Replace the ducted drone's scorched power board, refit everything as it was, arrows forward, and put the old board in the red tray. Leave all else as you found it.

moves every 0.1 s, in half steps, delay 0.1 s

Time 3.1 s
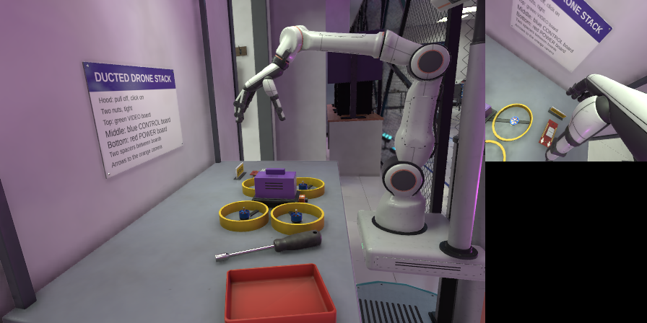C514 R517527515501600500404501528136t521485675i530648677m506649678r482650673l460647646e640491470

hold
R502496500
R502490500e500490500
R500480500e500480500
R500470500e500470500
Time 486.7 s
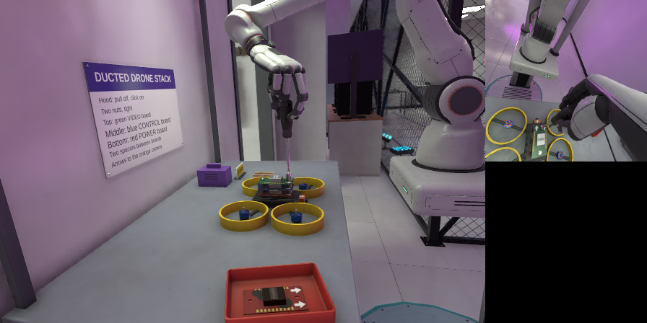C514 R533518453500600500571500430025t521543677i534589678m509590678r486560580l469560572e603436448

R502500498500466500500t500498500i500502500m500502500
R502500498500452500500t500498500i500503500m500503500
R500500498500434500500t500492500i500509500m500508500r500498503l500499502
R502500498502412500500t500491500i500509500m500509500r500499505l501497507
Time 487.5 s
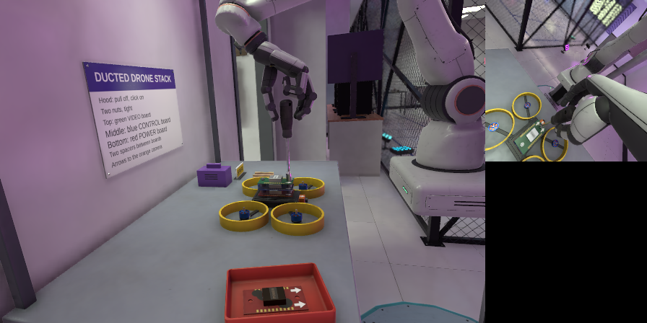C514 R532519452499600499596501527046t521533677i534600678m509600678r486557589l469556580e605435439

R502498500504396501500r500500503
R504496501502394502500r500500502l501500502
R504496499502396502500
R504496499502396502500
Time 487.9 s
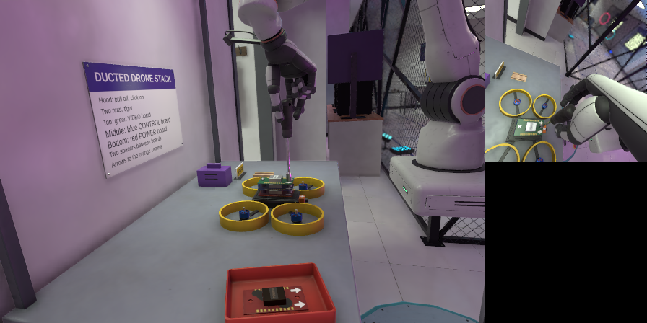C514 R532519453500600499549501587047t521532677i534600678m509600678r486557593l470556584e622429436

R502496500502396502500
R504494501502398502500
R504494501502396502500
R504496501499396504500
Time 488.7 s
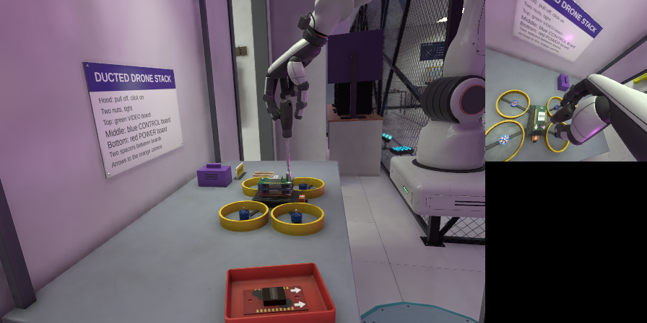C514 R533519452502600500420501560047t521532677i534600678m509600678r486557594l470556585e662430440

R502496502499450504500
R502498502499454504500
R500498502499458504500
R500496502498460502500
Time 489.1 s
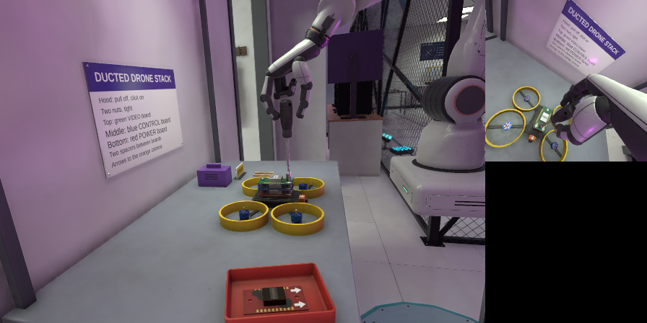C514 R533519452501600501404501528047t521532677i534600678m509600678r486557594l470556585e665431436

R499496504498460502500
R499498504498460502500
R500500502498458502500
R500498502500458502500
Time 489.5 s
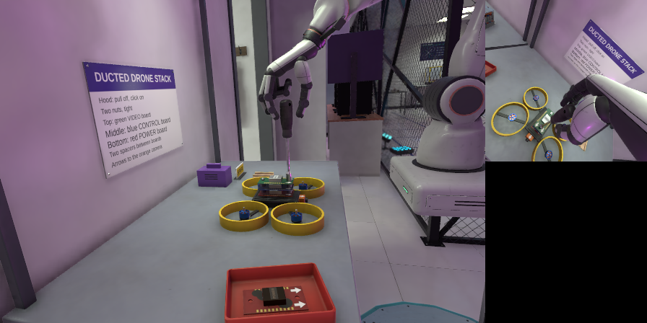C514 R533519452501600501400501497047t521532677i534600678m509600678r486557594l470556585e662431433

R500498502500458502500
R500498502498458502500
R500500502498452500500
R500500502498444500500
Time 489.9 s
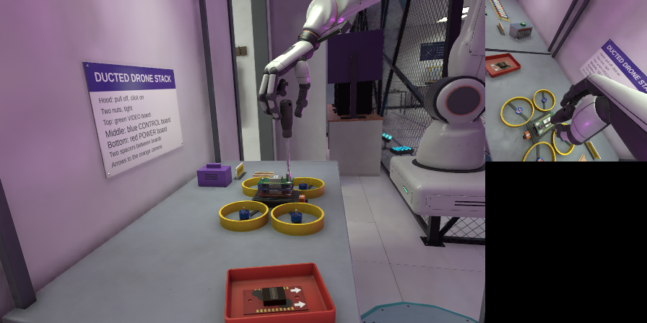C514 R533518452499600501407500464047t521532677i534600678m509600678r486557594l470556585e654429434

R500500502498438500500
R500500502498432500500
R500502502500424498500
R502502502500416498500t501503500i500496500m500497500
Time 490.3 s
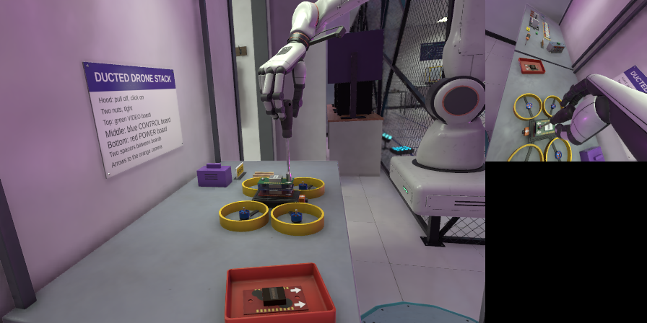C514 R533518452499600501435500424047t521532677i534600678m509600678r486557594l470556585e639428440

R502502502498406498500t501505500i500495500m500495500
R500502502499406496500t500505500
R500502500501422496500t500504499i500497499m500498499l500500499
R500502500501440496500t500501500i500497500m500498500l500499500
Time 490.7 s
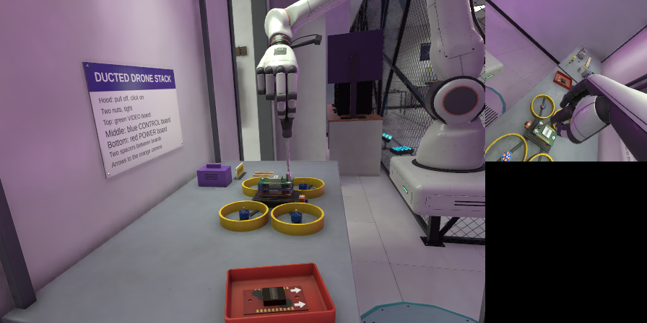C514 R533518453498600500498500400037t521537677i534595678m509595678r486557594l470556585e620430447

R502500500501464496500t500504500i500495500m500495500
R502500500501484496500m500496500
Rt500504500i500494500m500495500
Rt500504500i500495500m500495500l500501500
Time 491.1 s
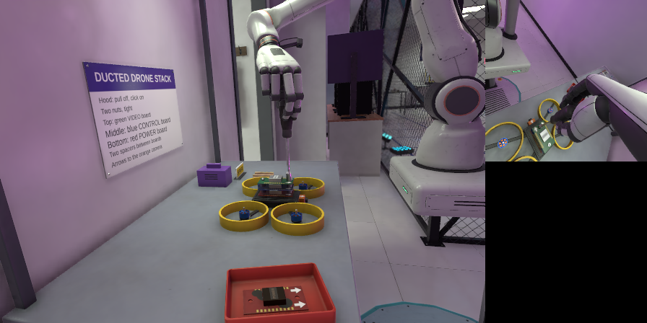C514 R533519452499600500521500402029t521541676i534590678m509591678r486557594l470555585e615432449

Rt500499500i500494500m500501500
Rt500501500i500499500m500499500
R502500500500502500500t500508498i499497499m500497499r500500498l501500498
R502498500498522500500t501515497i499495498m500493498r500500496l501501496
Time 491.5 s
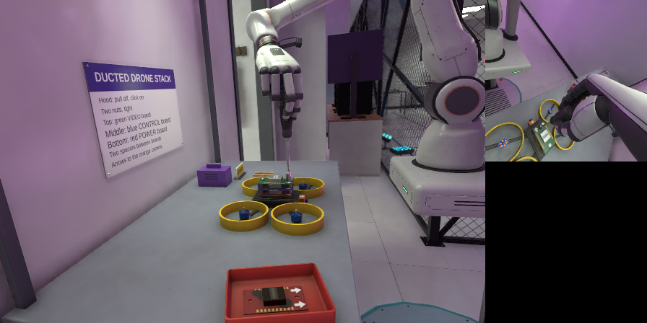C514 R533518452500600500520500402027t521540677i534587679m509590678r486557594l469556585e615432449

R504496503498546500500t501511497i499496498m500495498r500500496
R504496503500574500500t501512497i499495498m500494498r500500496l501501496
R504496501500592502500t502514496i499493498m499493497r500500496l501501497
R504494499500598502500t502516496i499492498m499492497r500501496l501501497
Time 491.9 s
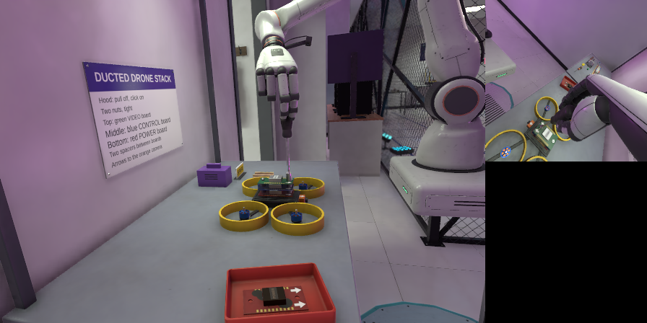C514 R532519453501600500479500402025t521542676i534587678m509589678r486557589l470557580e627429445

R504494499500590502500r500501496l500501497
R504494499499584504500r500501496l500501497
R504494499501574504500r500501496l500501497
R502494498502568502500
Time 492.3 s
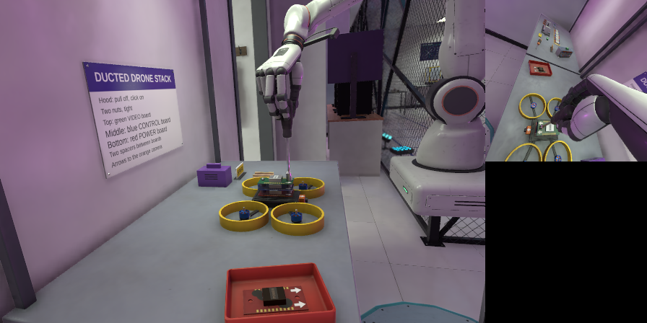C514 R533519452501600499424500435024t522543676i534587678m509589678r486558584l470558576e646428436

R502494500502562502500i498492497r499501497l500501497
R502496500502554502500
R502496498502548502500r499502498
R502496498502544502500
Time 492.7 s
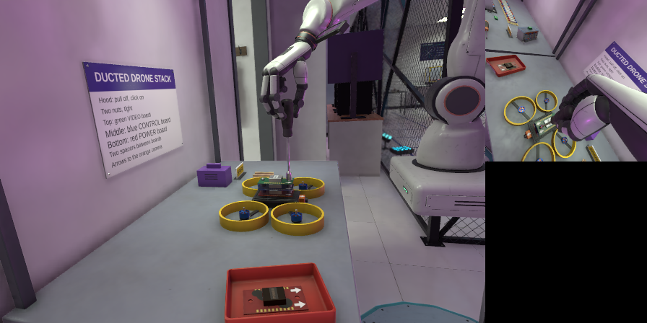C514 R533519453501600499403501475024t522543676i533587678m508589678r486559580l469560573e658430433

R500496498502542502500
R500498498502542500500
R500498500500542500500
R502498500500542500500
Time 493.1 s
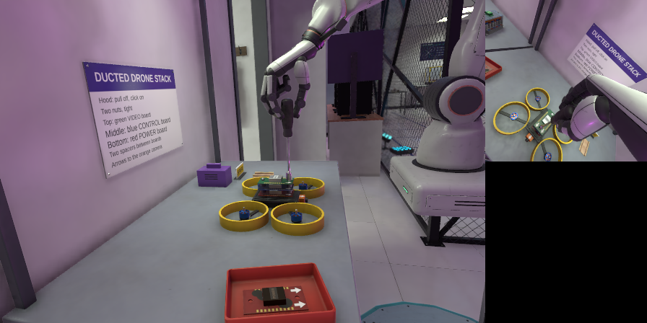C514 R533519452500600500400500507024t522543676i533587678m508589678r485560580l469560573e664431434

R502498498502540500500
R500498498502540500500
R500498500500542500500
R500498500500548498500
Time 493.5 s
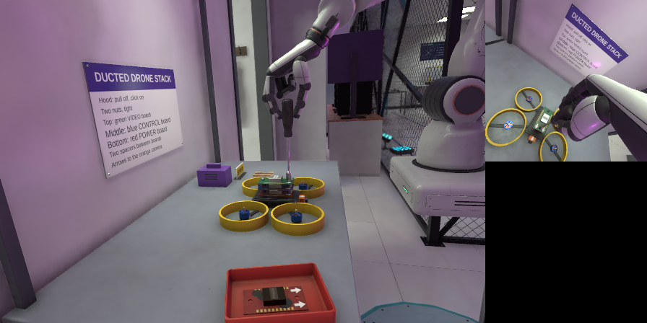C514 R533519452500600499407500537024t522543676i533587678m508589678r485560580l469560573e666431438

R500498500502554498500
R498498500502558498500
R500500500500560498500
R500500500500576498500
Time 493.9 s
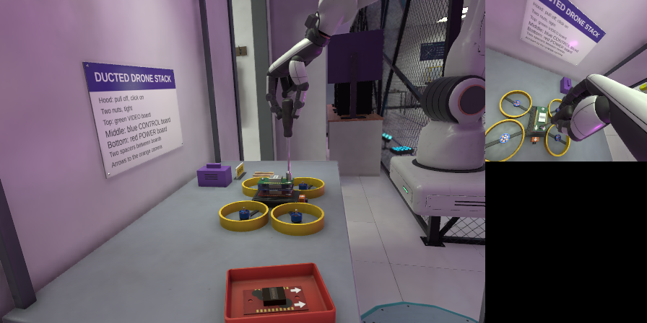C514 R533518452499600499430500571024t522543676i533587678m508589678r485560580l469560573e658430441

R500500500500594498500
R498502498501604496500
R498502500499608496500t501516495r500501499
R500502500499610496500
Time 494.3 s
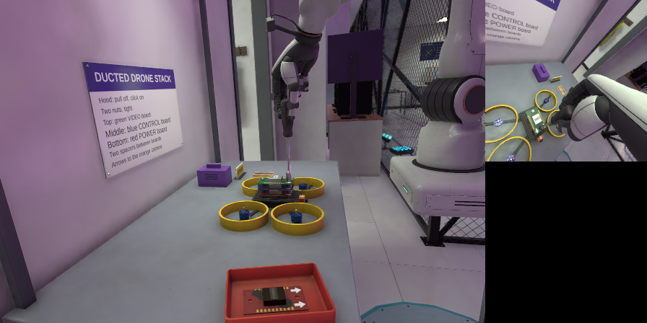C514 R533518452498600500493500600024t521543676i533587678m508589678r485560580l469560573e635428438

R500502500499608496500
R500502500499608496500
R502504500497608495500
R502502502496608497500
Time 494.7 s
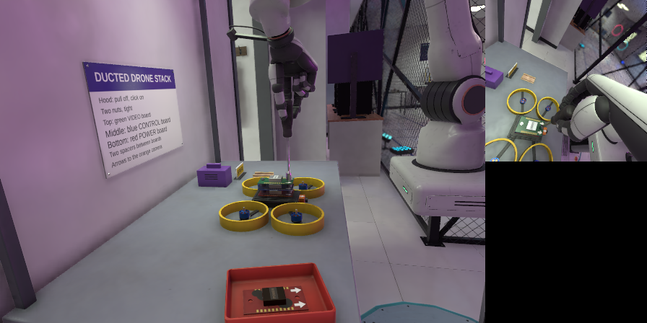C514 R532518453499600501568500574024t521543676i533587678m508589678r486561579l469560572e612432436

R502502502496610497500
R502502502496608499500
R502500502496610499500
R504500503496602499500
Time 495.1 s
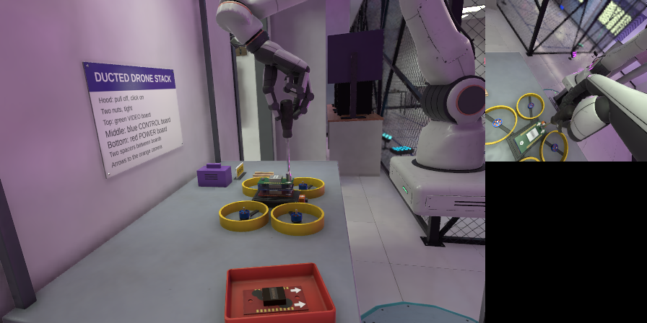C514 R532518453499600502600501510024t521543676i533587678m508589678r486561579l469560572e602436440

R504500503496596501500
R504498501496584501500
R504498501496566501500t501515496i499493498
R502498500496540501500t500507498i500497499m500497499
